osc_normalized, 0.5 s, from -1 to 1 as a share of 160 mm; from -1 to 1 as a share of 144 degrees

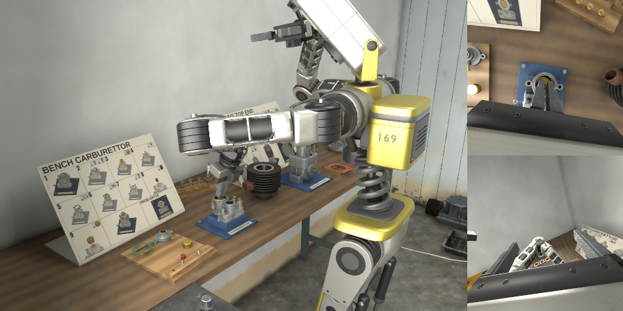R 294 82 1421, 27 96 -7, 95 -27 -15, 110. L 427 155 929, 36 -6 -93, -17 -99 0, 5. Base. Camera -371 1106 1482, 58 -75 -33, -79 -61 -2

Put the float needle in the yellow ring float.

[0.000, 0.000, 0.000, 0.000, 0.000, 0.000, -1.00, 0.007, -0.004, -0.058, 0.000, 0.000, 0.000, 1.00, 0.000, 0.000, 0.000]
